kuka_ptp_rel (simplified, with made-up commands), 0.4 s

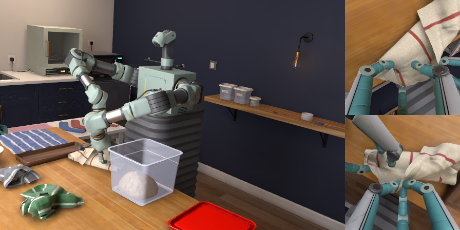R joints 109 17 -124 118 -103 50 -2, 411 -10 976, 3 24 -97, -8 -97 -24, 0, tips 0 -9 145, 6 4 143, -5 4 143. L joints 94 23 -117 83 -71 85 -60, 438 67 960, -49 -28 -82, 23 -95 19, 43, tips 0 30 146, 25 -14 146, -25 -15 146. Torso joints 434. Base. Camera 1332 1321 1579, -70 -67 -25, -70 70 9

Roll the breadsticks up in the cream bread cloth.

L: PTP_REL {A1 0.61, A2 0.12, A3 -0.54, A4 1.28, A5 -1.40, A6 -1.38, A7 1.71}
L: GRIP(28.8)
L: SET_thumb({thumb_x 0.0, thumb_y -6.8, thumb_z -1.8})
L: SET_index({index_x -8.3, index_y 4.6, index_z -3.2})
L: SET_middle({middle_x 8.1, middle_y 5.0, middle_z -3.2})
